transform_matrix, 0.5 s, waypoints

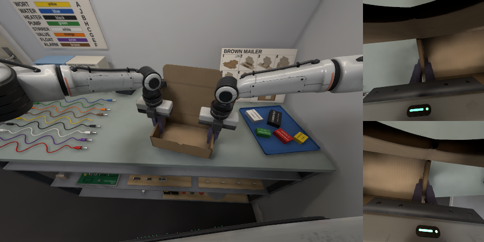R 436 -168 50, -1 1 -100, -34 -94 0, 9. L 516 54 54, 0 0 -100, -34 -94 0, 9. Base. Head -6 48. Camera 149 -8 515, 66 -7 -74, -11 -99 0
right matrix: 0.940 -0.342 -0.007 0.436 -0.342 -0.940 0.005 -0.168 -0.009 -0.002 -1.000 0.050; gripper: 0.009
left matrix: 0.942 -0.336 -0.003 0.516 -0.336 -0.942 -0.001 0.054 -0.002 0.001 -1.000 0.054; gripper: 0.009
base: 0.000 0.000 0.000
head: -0.105 0.839

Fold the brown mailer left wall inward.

right matrix: 0.957 -0.291 -0.004 0.423 -0.291 -0.957 0.003 -0.248 -0.005 -0.002 -1.000 0.058; gripper: 0.000
left matrix: 0.961 -0.277 -0.004 0.488 -0.277 -0.961 -0.002 -0.019 -0.004 0.004 -1.000 0.062; gripper: 0.000
